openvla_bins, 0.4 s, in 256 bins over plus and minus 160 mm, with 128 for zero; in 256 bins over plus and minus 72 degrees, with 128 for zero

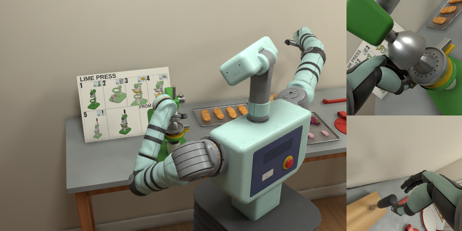R 659 -256 2024, -1 84 55, 73 -37 57, 40, tips 13 13 104, 18 66 105, 3 65 105. L -48 52 1661, -5 81 59, 21 58 -78, 8, tips 13 -30 104, 18 -50 105, 4 -51 104. Base. Camera 1103, 0 -84 -54

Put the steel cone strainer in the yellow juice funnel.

128 128 128 128 128 128 126 128 128 128 128 128 128 128 128 128 128 132 132 128 131 128 0 128 128 128 128 128 128 128 128 128 128 128 128
